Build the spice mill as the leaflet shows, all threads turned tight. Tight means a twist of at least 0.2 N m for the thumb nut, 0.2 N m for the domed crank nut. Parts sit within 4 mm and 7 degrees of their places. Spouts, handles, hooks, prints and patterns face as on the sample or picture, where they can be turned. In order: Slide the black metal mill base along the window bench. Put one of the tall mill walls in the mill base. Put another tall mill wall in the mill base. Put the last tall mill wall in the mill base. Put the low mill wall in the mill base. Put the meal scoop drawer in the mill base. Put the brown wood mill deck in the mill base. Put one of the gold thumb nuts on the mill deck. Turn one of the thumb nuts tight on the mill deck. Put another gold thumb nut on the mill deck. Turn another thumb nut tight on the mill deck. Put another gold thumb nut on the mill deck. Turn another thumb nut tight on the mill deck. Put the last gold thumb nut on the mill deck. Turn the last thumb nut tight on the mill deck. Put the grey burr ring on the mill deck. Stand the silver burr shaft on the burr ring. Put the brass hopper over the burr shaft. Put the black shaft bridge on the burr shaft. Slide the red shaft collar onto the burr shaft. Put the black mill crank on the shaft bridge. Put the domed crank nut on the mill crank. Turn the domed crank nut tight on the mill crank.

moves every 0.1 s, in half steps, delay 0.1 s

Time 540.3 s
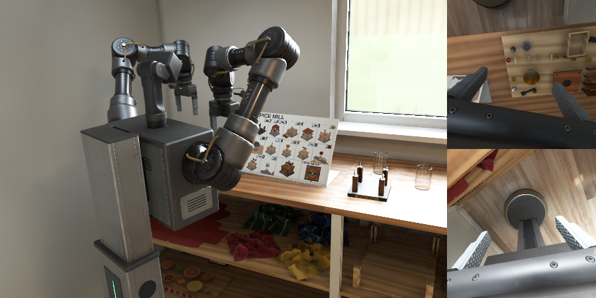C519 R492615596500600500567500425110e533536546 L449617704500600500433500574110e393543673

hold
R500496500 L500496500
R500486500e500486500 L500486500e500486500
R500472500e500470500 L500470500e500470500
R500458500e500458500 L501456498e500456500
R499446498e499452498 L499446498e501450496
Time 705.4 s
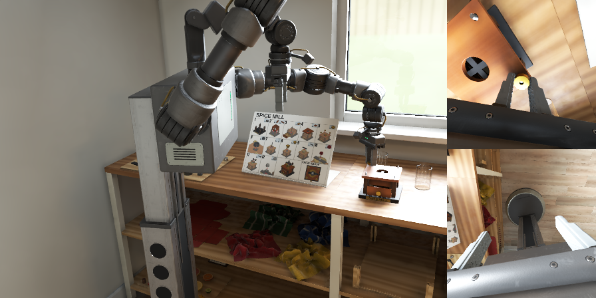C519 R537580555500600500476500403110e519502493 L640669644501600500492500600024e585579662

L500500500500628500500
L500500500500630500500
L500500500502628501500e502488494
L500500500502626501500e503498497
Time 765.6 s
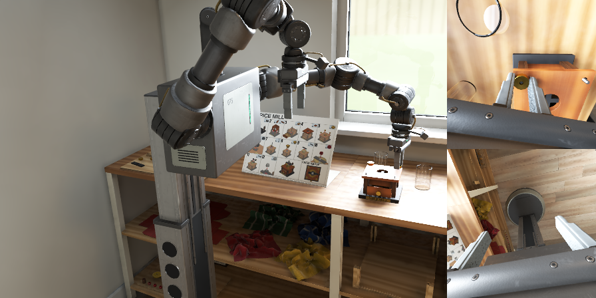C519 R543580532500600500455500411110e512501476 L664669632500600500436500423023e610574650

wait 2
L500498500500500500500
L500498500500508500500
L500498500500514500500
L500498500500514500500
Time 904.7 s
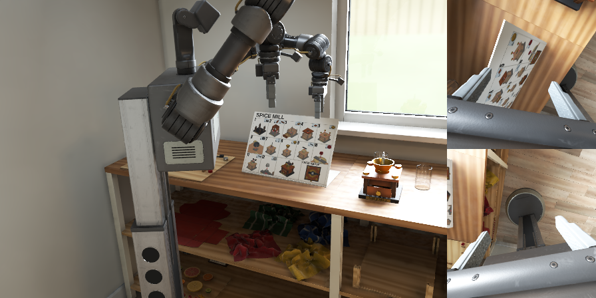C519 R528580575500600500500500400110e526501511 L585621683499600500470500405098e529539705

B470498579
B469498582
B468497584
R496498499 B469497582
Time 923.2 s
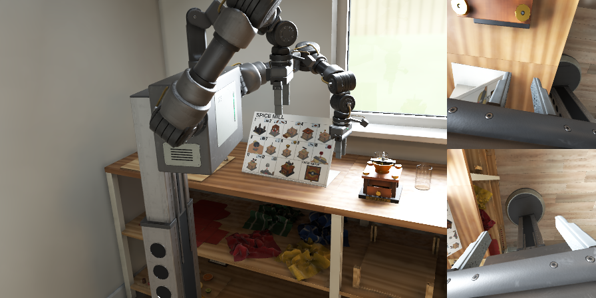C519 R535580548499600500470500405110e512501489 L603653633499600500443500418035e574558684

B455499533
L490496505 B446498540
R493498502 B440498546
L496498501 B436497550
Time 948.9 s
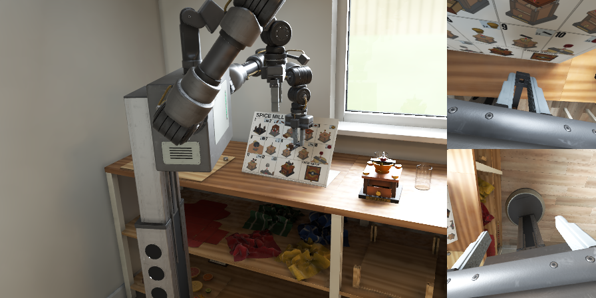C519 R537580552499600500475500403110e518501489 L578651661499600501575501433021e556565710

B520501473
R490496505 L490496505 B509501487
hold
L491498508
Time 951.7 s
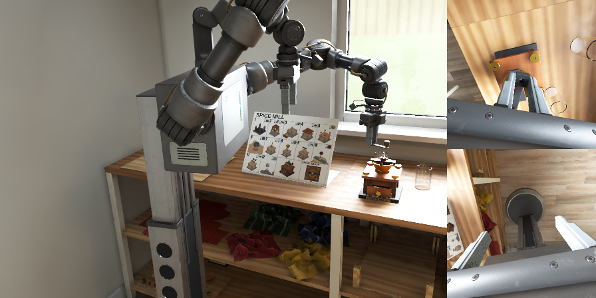C519 R541580546500600500468500405110e519501485 L641643634499600500573501569021e593557664

L554496466501450498500e524500426
L539496474501464498500e517502441
L520496487501482498500e507498471
L507498496
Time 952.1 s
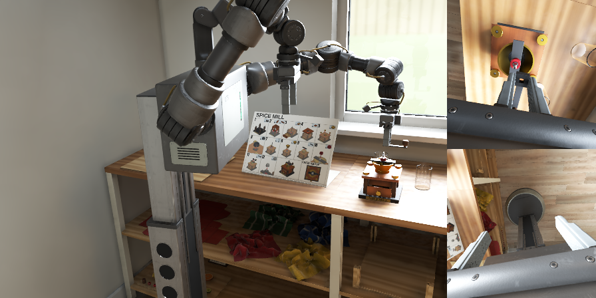C519 R541580546500600500468500405110e519501485 L650642627500600501548500587021e597558652

hold
hold
hold
L488504497
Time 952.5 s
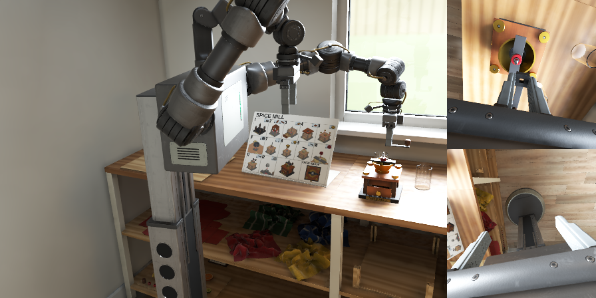C519 R541580546500600500468500405110e519501485 L651642627500600501547499588021e597557652

L479508494500498500500
L476512495
L480516496
L487520496
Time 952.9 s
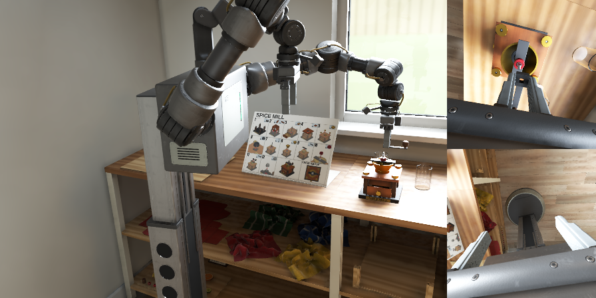C519 R541580546500600500468500405110e519501485 L647645627500600501547499589021e596558655

L493522496
L496516499
L498508499
hold
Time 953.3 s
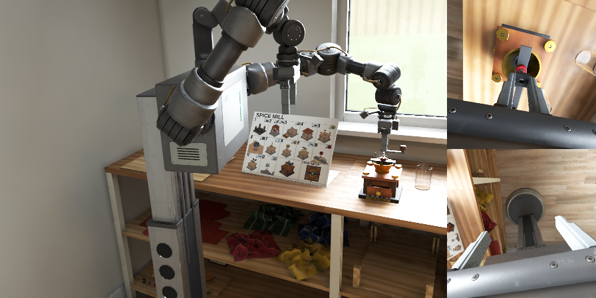C519 R542580546500600500468500405110e519501485 L646648626500600501547499589021e596560656

hold
L500500500
hold
L500502500
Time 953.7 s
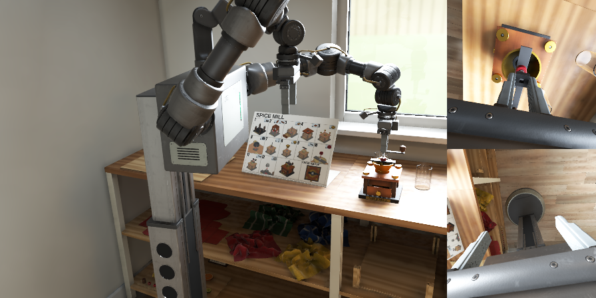C519 R541580546500600500468500405110e519501485 L646648626500600501547500589021e596560656

L498506499
L498508499
L498508499
L500508500
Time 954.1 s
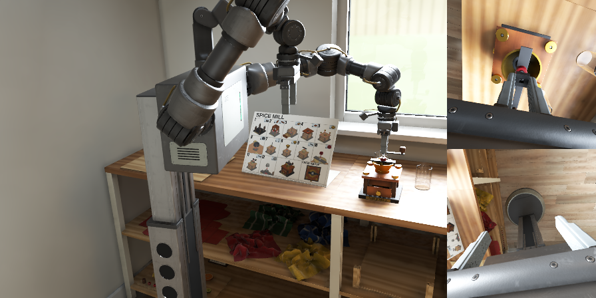C519 R541580546500600500468500405110e519501485 L646649626500600501547499588021e596561656

L500510500
L500510500
L500508500
L500508500
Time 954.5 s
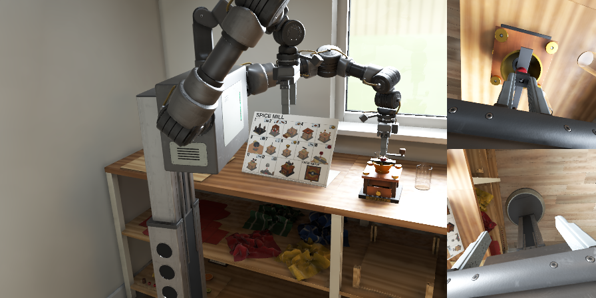C519 R541580546500600500468500405110e519501485 L646651626500600501547500588021e596562656

L500510500
L500500500
hold
hold
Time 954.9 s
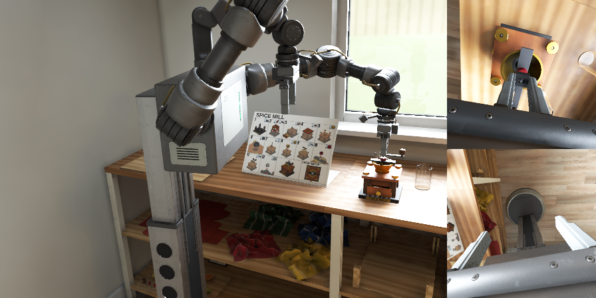C519 R541580546500600500468500405110e519501485 L646651626500600501547499588021e596562656

hold
hold
hold
hold
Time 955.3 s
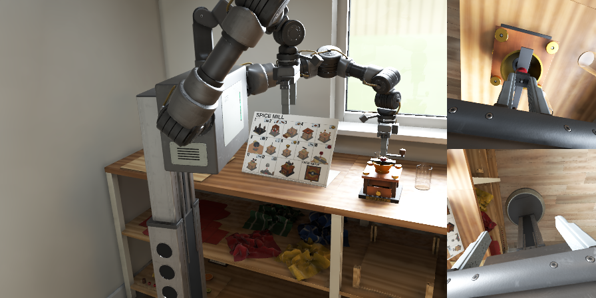C519 R541580546500600500468500405110e519501485 L646651626500600501547500588021e596562656

L500498500
L500496500
hold
hold
hold
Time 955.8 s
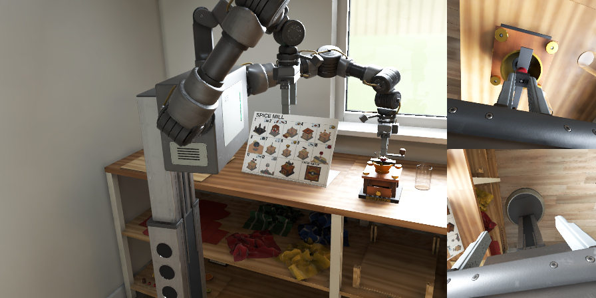C519 R541580546500600500468500405110e519501485 L646651626500600501547500588021e596562656

L500500500
L500504500
L500508500
L500510500
L500500500
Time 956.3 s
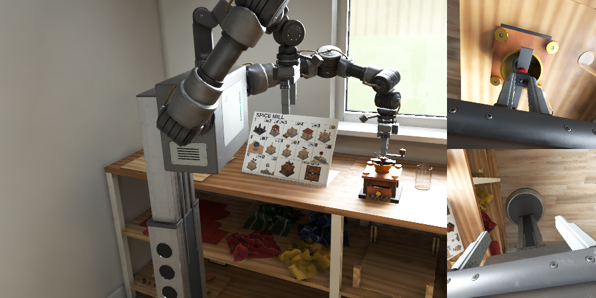C519 R541580546500600500468500405110e519501485 L646651626500600500547500589022e596562656

hold
hold
hold
hold
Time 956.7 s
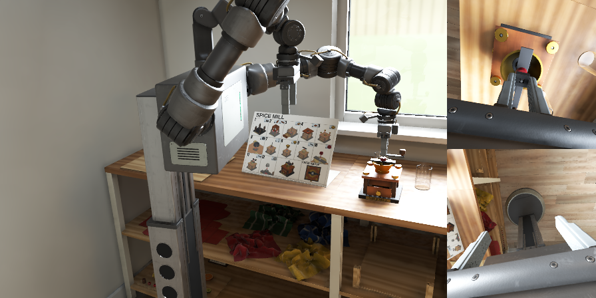C519 R542580546500600500468500405110e519501485 L646652626500600501547500588021e596562656

hold
hold
L500502500
L500506500
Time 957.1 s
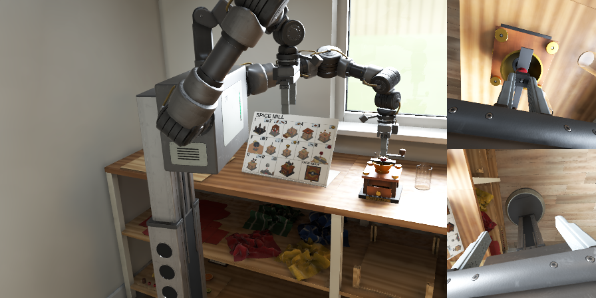C519 R541580546500600500468500405110e519501485 L646651626500600501547499588021e596562656

L500508500
L500508500
L500506500
L500506500
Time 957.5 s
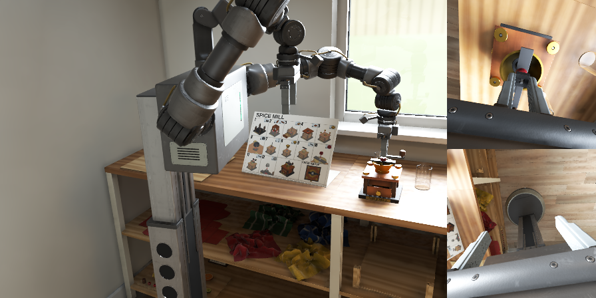C519 R541580546500600500468500405110e519501485 L646653626500600501547500588021e597563656

hold
hold
hold
L498500499501500504500
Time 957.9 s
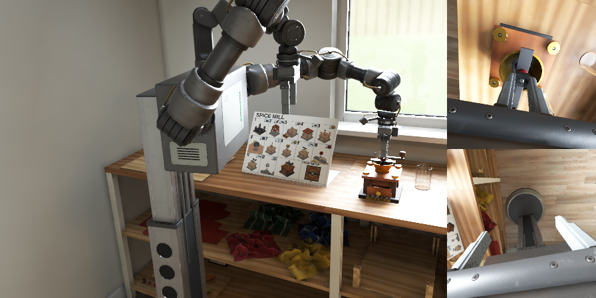C519 R541580546500600500468500405110e519501485 L646654626500600501547500588021e597564656

L498498499504500507500
L498498499505500510500
L501498498505500510500
L501498498504500507500
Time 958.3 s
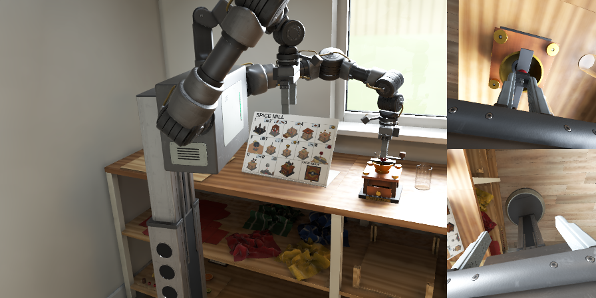C519 R541580546500600500468500405110e519501485 L646653626494600503547500588021e598564650

L501498498503500505500
hold
hold
hold
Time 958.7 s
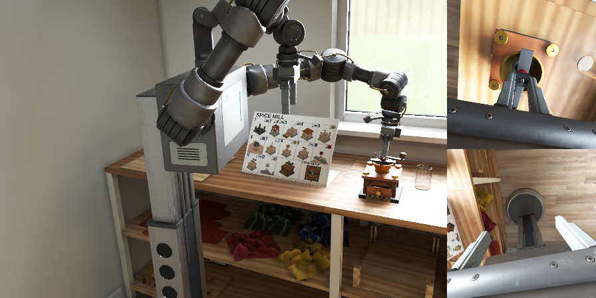C519 R541580546500600500468500405110e519501485 L646653626492600505547500589021e599565646

hold
L500500500500500500513
hold
hold
hold
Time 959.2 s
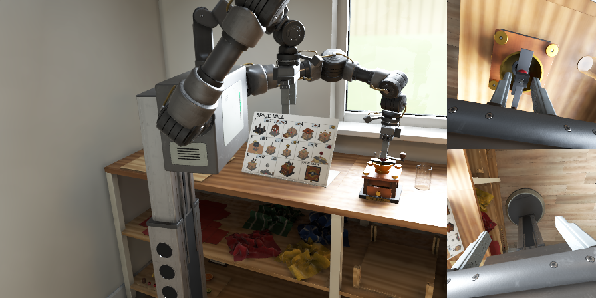C519 R541580546500600500468500405110e519501485 L646653626492600505547500588034e599565646

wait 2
L499472502
L501448511497500495500
L506444543496496493500
L504460585498492493500
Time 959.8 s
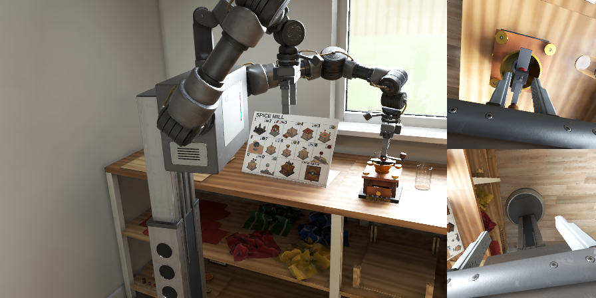C519 R542580546500600500468500405110e519501485 L647647627494600504547500589034e597560651

L505476612497488495500
L504486622497488495500e470488581
L500492619496490493500
L495492609498490493500
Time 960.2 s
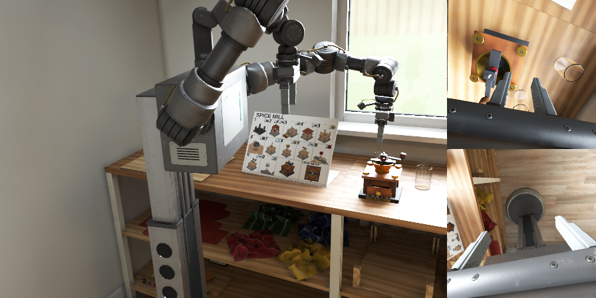C519 R541580546500600500468500405110e519501485 L648643648497600501540500592034e592558667

L492494585499492496500
L493494560501494498500
L497498530500496500500
L499500510
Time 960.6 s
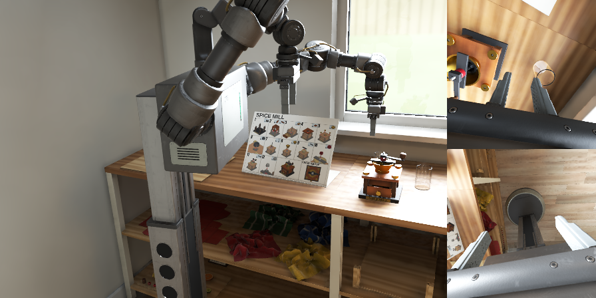C519 R541580546500600500468500405110e519501485 L647642664500600500535500594034e588558675

hold
hold
hold
B503500495
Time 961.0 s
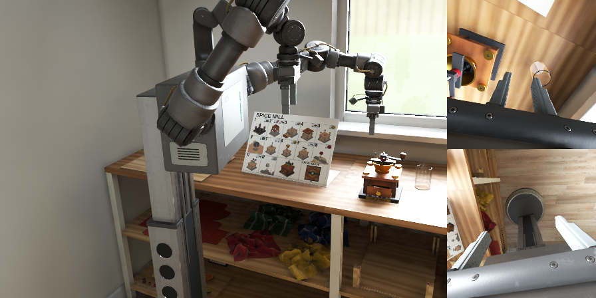C519 R541580546500600500468500405110e519501485 L647642665500600500535500594034e588558675

B510500482
L503500497 B519499464
L507502490 B528499448
B533498440
